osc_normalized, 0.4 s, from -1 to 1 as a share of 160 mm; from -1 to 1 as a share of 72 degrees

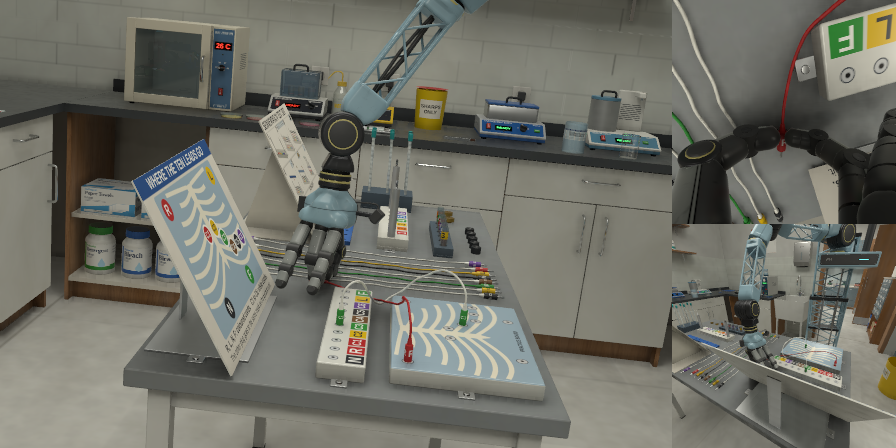R 688 -356 818, 6 10 -99, 48 87 12, 4, tips 0 -17 158, 30 120 161, 0 11 160, -30 119 162. Camera 908 1138 1298, -15 -96 -24, -99 13 9

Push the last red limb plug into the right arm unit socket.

[0.000, -0.002, 0.218, 0.000, 0.000, 0.000, 1.00, 0.000, 0.019, -0.008, 0.000, -0.009, 0.001, 0.000, -0.030, -0.013, 0.000, -0.017, 0.014]
